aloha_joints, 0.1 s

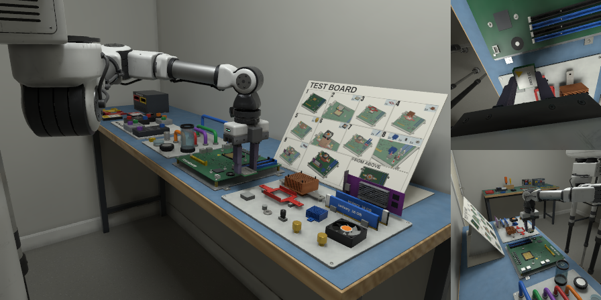R joints -65 99 92 121 83 84 35, 655 31 60, 0 0 -100, 100 -1 0, 39. Torso joints 650. Base. Camera 147 -606 353, 55 79 -29, 82 -57 1
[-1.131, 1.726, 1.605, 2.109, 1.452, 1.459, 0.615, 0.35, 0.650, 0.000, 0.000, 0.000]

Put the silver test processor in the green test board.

[-1.175, 1.729, 1.599, 2.002, 1.439, 1.478, 0.765, 0.00, 0.650, 0.000, 0.000, 0.000]
